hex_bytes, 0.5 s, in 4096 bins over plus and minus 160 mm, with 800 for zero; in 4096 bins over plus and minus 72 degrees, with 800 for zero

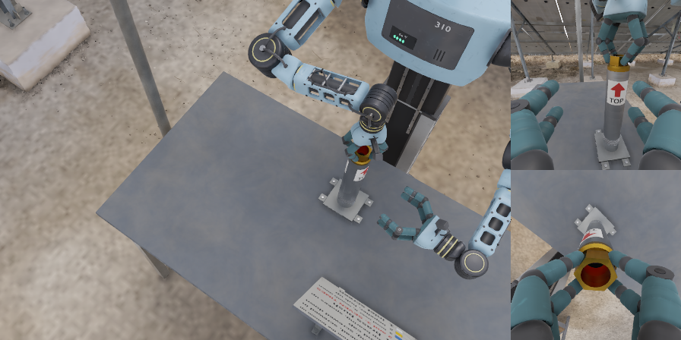R 249 1147 636, 0 100 0, -99 0 -14, 26, tips 19 -21 130, 19 21 130, -19 19 130, -19 -21 130. L 324 1173 483, -73 0 69, 69 0 73, 85, tips 18 50 131, 19 -51 131, -19 -51 131, -19 50 131. Base. Camera 1477, -3 89 45, 100 3 0

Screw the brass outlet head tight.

8017FB8018097F6A64E7680480D7FF7F38058027F38048067F380F7F88008008008008008003DA800800800800800800800800800800800800800800800
